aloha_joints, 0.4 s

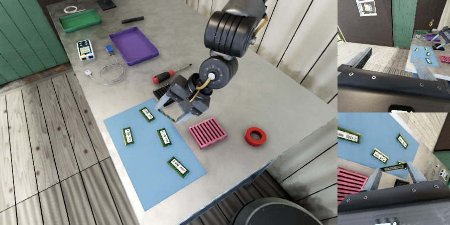R joints 97 41 -116 107 -49 -31 -110, 616 -273 109, 56 4 -82, 82 -18 55, 69. L joints 11 60 -35 134 4 -22 -142, 511 230 232, 83 -55 -7, -55 -79 -26, 110. Torso joints 786. Camera 563 71 581, 9 -59 -80, -99 -12 -3
[0.196, 1.055, -0.610, 2.342, 0.077, -0.393, -2.478, 1.00, 1.691, 0.711, -2.032, 1.876, -0.856, -0.543, -1.926, 0.62, 0.786]

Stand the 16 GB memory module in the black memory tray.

[0.196, 1.054, -0.610, 2.342, 0.077, -0.394, -2.478, 1.00, 1.522, 1.111, -1.939, 1.786, -0.407, -0.206, -2.058, 0.56, 0.786]
